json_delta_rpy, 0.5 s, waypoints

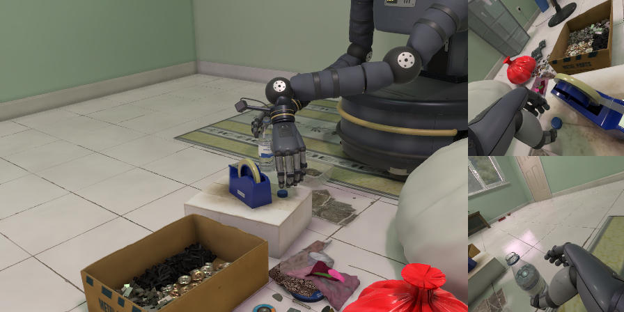R 454 -211 119, 55 65 -53, 77 -64 0, 75, tips 15 2 125, 21 92 126, 4 92 125, -12 93 122, -27 93 108. L 644 182 137, -1 0 -100, -37 -93 0, 39, tips 15 -20 124, 21 -74 125, 4 -74 125, -13 -75 122, -27 -76 109. Camera 1215 1123 622, -40 -85 -36, -90 44 -4

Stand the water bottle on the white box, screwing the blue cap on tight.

{"right": {"position": {"x": 16.2, "y": 20.5, "z": -13.0}, "rotation": {"roll": 0.0, "pitch": 0.1, "yaw": 0.0}, "thumb": {"thumb_x": 0.1, "thumb_y": -0.2, "thumb_z": 0.1}, "index": {"index_x": 0.0, "index_y": 0.2, "index_z": 0.0}, "middle": {"middle_x": 0.0, "middle_y": -0.5, "middle_z": 0.0}, "ring": {"ring_x": 0.0, "ring_y": -0.2, "ring_z": 0.0}, "little": {"little_x": 0.3, "little_y": 0.6, "little_z": -0.5}}, "left": {"position": {"x": -0.3, "y": -0.3, "z": -11.5}, "thumb": {"thumb_x": 0.1, "thumb_y": 0.3, "thumb_z": 0.0}, "index": {"index_x": 0.0, "index_y": -0.2, "index_z": 0.0}, "middle": {"middle_x": 0.0, "middle_y": 0.6, "middle_z": 0.2}, "ring": {"ring_x": 0.0, "ring_y": -0.3, "ring_z": 0.0}, "little": {"little_x": -0.1, "little_y": -0.2, "little_z": 0.2}}}
